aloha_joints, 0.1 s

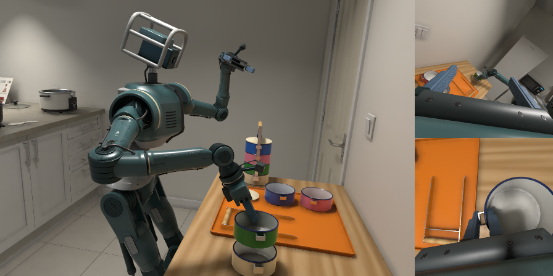R joints 31 75 -32 111 -110 65 16, 488 -376 113, 49 12 -86, 24 -97 0, 17. L joints 62 51 6 118 -69 79 26, 362 207 532, 45 -89 -13, -81 -46 37, 110. Torso joints 429. Base. Camera 508 -1226 544, -19 95 -24, 98 21 5
[1.082, 0.886, 0.104, 2.068, -1.205, 1.375, 0.446, 1.00, 0.546, 1.302, -0.565, 1.929, -1.925, 1.134, 0.280, 0.16, 0.429, 0.000, 0.000, 0.000]

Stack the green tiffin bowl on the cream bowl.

[1.081, 0.886, 0.104, 2.067, -1.206, 1.375, 0.445, 1.00, 0.455, 1.444, -0.543, 1.957, -1.838, 1.024, 0.254, 0.00, 0.429, 0.000, 0.000, 0.000]
